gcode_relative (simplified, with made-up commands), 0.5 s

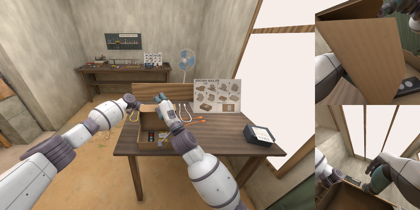R 768 4 1083, 88 39 -27, 25 10 96, 36, tips 21 30 153, 30 87 154, 5 87 154. L 847 1 888, -13 -40 -91, -14 91 -38, 24, tips 21 -36 153, 29 -80 155, 6 -81 155. Base. Head 0 31. Camera 226 0 1413, 85 0 -52, 0 -100 0

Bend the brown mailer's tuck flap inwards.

T1 G91 G1 X-8.1 Y-0.2 Z-0.1 A-3.9 B7.4 C0.2 S55.7
T1 M100 (thumb) 0.2 -9.7 0.7
T1 M100 (index) 0.0 5.4 0.0
T1 M100 (middle) 0.0 4.3 0.0
